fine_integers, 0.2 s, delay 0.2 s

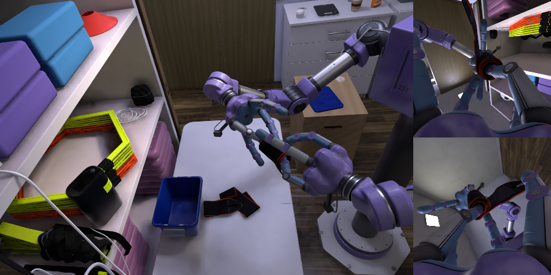R 682 -126 546, 0 98 -22, -99 -3 -16, 3, tips 0 -10 183, 115 0 177, 1 12 183, -115 0 177. L 683 -56 564, 0 -98 -18, 78 11 -61, 24, tips 0 22 179, 146 0 157, 0 -21 179, -146 0 158. Camera 1078 303 1140, -30 -66 -69, -83 54 -15
68173,-12619,54615,-14532,12329,9877,307,0,-1028,18276,11550,20,17721,67,1239,18307,-11517,-14,17682,68303,-5642,56359,8932,18560,-15455,2356,0,2170,17853,14573,10,15719,8,-2146,17871,-14573,16,15756

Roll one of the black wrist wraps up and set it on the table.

68173,-12619,54623,-14526,12328,9876,0,0,443,17470,11491,20,17716,31,-686,17291,-11528,-14,17673,67728,-5465,54871,14055,13212,-10469,2385,0,2158,17842,14579,10,15712,8,-2141,17911,-14651,15,15779
